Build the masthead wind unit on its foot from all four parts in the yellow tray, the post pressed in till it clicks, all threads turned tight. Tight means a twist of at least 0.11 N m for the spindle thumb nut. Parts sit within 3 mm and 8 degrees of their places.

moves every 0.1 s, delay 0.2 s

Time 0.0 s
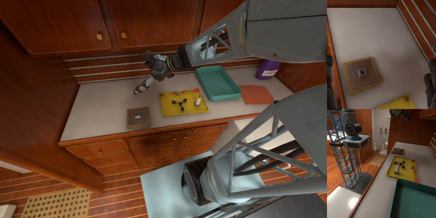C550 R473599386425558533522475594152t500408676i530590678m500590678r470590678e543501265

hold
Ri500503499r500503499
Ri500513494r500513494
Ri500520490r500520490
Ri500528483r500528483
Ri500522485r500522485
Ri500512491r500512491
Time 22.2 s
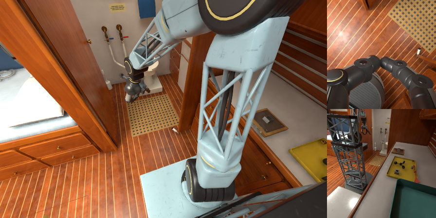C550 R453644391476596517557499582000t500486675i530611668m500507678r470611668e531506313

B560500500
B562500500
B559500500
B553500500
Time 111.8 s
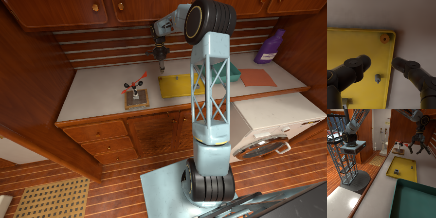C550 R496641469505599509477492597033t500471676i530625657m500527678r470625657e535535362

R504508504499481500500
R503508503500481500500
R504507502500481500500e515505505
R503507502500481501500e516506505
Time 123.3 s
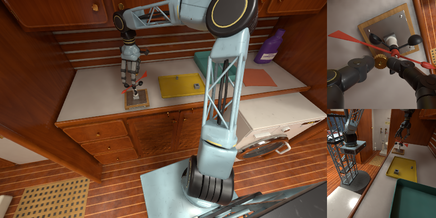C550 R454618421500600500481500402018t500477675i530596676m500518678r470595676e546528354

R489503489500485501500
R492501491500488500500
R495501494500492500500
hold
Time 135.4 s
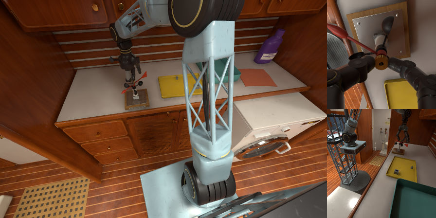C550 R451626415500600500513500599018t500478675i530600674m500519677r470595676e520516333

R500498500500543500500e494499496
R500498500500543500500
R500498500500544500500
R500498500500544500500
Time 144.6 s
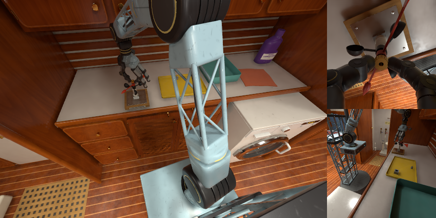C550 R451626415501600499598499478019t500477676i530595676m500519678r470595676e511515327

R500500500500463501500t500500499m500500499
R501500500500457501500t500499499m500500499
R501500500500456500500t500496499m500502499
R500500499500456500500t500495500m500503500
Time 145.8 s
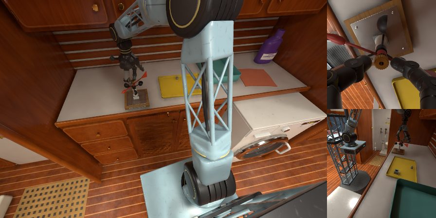C550 R451626415501600500513500599030t500472675i530616664m500525678r470618663e520515333

R500500500500457500500i500503498r500505496e512504509
R500500500500457500500r500503497
R501499500500456500500
R500500500500456500500i500502498r500502498
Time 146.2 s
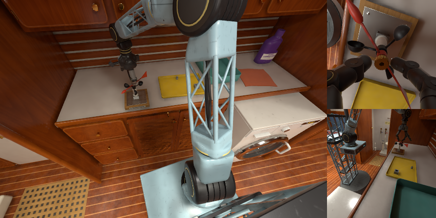C550 R451626415500600500443500582030t500472676i530624658m500525678r470623659e526517337

R500500500500456500500
R500500500499456500500
R501500500499455500500
R500500500500454500500e515507513
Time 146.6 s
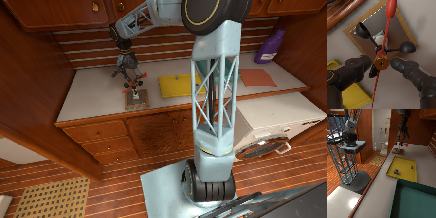C550 R451626415500600500404500528030t500472676i530623659m500525678r470624657e530519341

R500500500500454500500
R500500500500455500500
R500500500500455500500
R500500500500455500500
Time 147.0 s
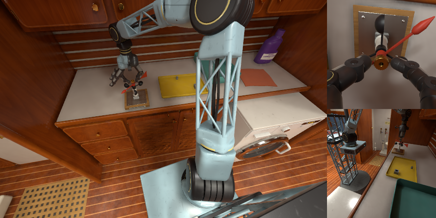C550 R451626415501600500408500460030t500472676i530623659m500525678r470624657e536522346

R500500500500455500500
R500500500500454500500e516512517
R500500500500454500500
R501501500499453500500
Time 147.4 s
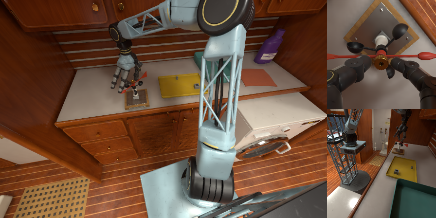C550 R451626415501600500454501411030t500472676i530623659m500525678r470624657e542526352

R500501500500465500500
R500500500500485500500
R500499499500497500500
R499500500
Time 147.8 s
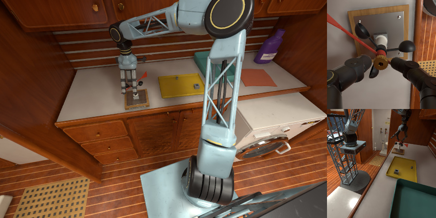C550 R451627415500600500508500400030t500472676i530623659m500525678r470625657e547530357

hold
R500500500
Rt500503500i500502498m500499500
R500500500500502500500t500506500m500495500
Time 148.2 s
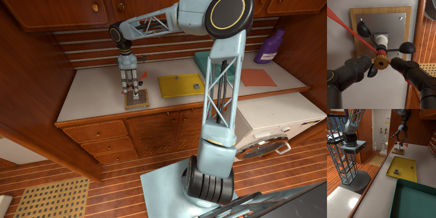C550 R451627415500600500511500401030t500472676i530623659m500525678r470625657e547530357

Rt500509500m500492500
R500500500500502500500t500505500i500502498m500490500
R501500500500503500500t500501500m500499500
R500501500500506500500t500510496i500500499m500486494r500497503
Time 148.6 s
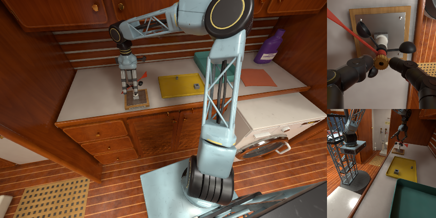C550 R451627415500600500509500400022t500476676i530622659m500522678r470625657e546530357

R500501500500511500500t500520491i500497502m500472486r500493506
R500500500500526500500t500526488i500494505m500463481
R500499499500541500500i500494505r500492506
R500499499500546500500t500525489i500495503r500492506e487489485
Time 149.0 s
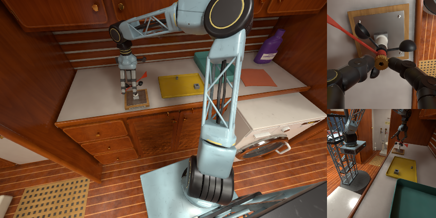C550 R451627415500600500495500400018t500478676i530616664m500519677r470620661e544528354

R500499499500546500500i500496503r500492506
R501499500500546500500i500496502r500492505
R500499500500545500500i500494504r500492505
R500499500500545500500i500496502r500492505
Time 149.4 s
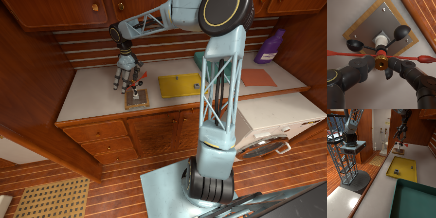C550 R451627415500600500439500421017t500478675i530610668m500519677r470612667e540524350

R500499499500546500500i500495503r500492505
R500499499500546499500
R500499500500545499500i500496502e489494490
R500499500500545500500
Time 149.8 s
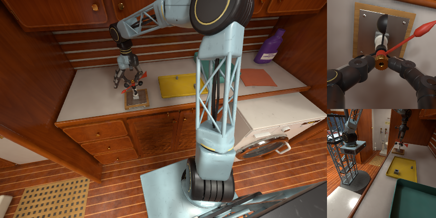C550 R451627415500600500401500486017t500478675i530604672m500519677r470602674e532520342

R501499499500545500500
R500499499500545500500i500497501
R500499499500544500500
R500499499500543500500i500496502
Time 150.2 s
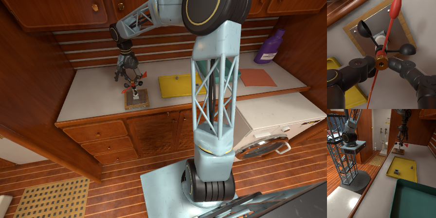C550 R451627415500600499415500552017t500478675i530601674m500519677r470600675e527518338

R500499500500543499500i500496502
R500499500500544499500e492498494
R500499500500544500500
R500499500500544500500
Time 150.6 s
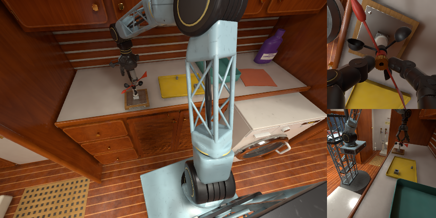C550 R451627415500600500465501594017t500478675i530596676m500519677r470600675e522516335

R500499499500543500500
R500499500500543500500
R500498500500544500500
R500498500500544500500
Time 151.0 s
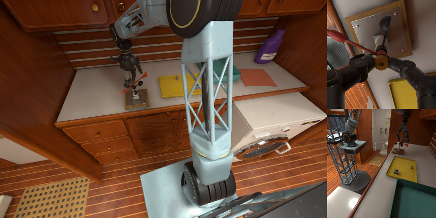C550 R451627415500600500522500598017t500479675i530595676m500519677r470600675e520516332

R500499500500544500500
R500499500500544500500e494499495
R500498500500543500500
R500498500500543500500
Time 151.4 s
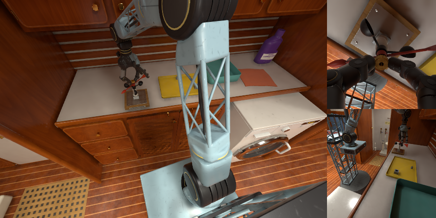C550 R451627415500600500577500563017t500478675i530595676m500519677r470600675e515515330

R500499500500544500500
R500498500500543500500
R500498500500530500500
R500498500500513500500
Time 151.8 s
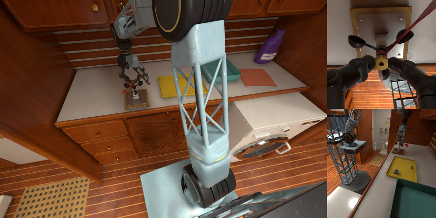C550 R451627415500600500600500494017t500478675i530595676m500519677r470600675e511514327

hold
hold
hold
hold
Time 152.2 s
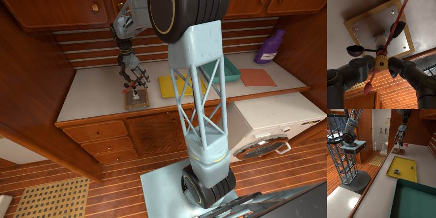C550 R451627415500600500597500475017t500479675i530595676m500519677r470600675e510515326

R501497500
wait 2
R500497500500499500500t500516493m500475489
R500497500500497500500t500504499m500494498
R500497500500495500500t500499500m500501500
R501497500500491500500
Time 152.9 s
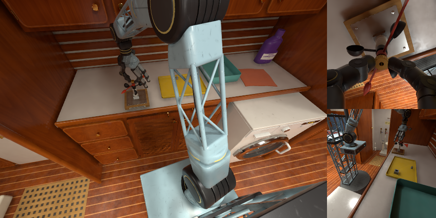C550 R451627415500600499597499477019t500478675i530595676m500520678r470600675e511515326

R501498500500477500500t500499500
R500500500500463500500m500500499
R500501500500457500500t500497499m500503499e511501506
R500501499500456500500t500497499
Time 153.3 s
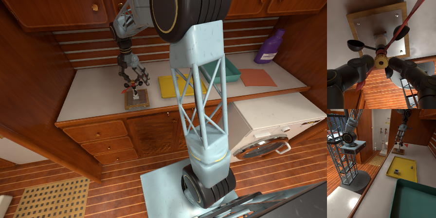C550 R451626415501600500599499510023t500476676i530595676m500522678r470600675e512515327

R501500500500456500500m500503500
R500499500500456501500i500511494r500509494
R500500500500456501500i500517491m500501501r500514491
R501500500500456500500t500499501i500517490r500515490
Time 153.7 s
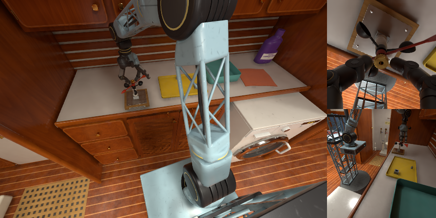C550 R451626415500600500572500570028t500473675i530597676m500525677r470601674e516515330

R500500500500457500500i500516489r500516489
R500500500500457500500i500512491r500512491
R500500499500456500500i500510492r500508493e511502509
R500500499500456500500i500506495
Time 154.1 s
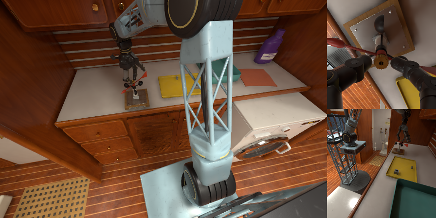C550 R451626415500600500514500599030t500472676i530618662m500525678r470621661e520515332

R501500500499456500500r500502498
R500500500499456500500i500503498r500503497
R500500501500457500500r500503497
R500499500500457500500r500505496
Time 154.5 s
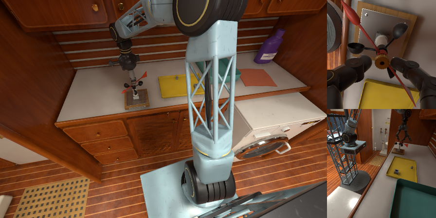C550 R451626415500600500449500586030t500472676i530624658m500525678r470621661e524517336

R500499499500456500500r500503497
R500500500500456500500
R501501500500455500500r500505496e513506512
R500500500500455500500r500503497
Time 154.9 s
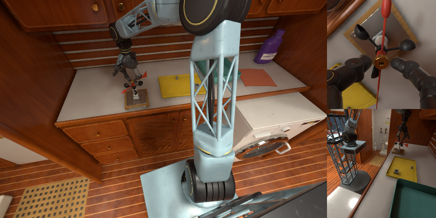C550 R451626415500600500407500537030t500472676i530624658m500525678r470620662e528518339

R500500501500455500500
R499500500500454500500r500505496
R500500500500454500500r500505496
R501500500500455500500e515509514
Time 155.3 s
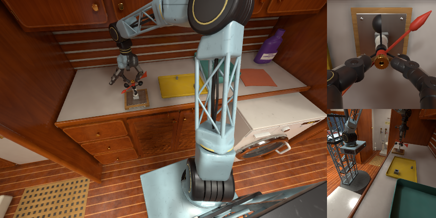C550 R451626415500600500405500469030t500472676i530624658m500525678r470619662e534520344

R500500500500455500500r500503497
R500500500500455500500
R500500499500454500500
R500500500500453500500
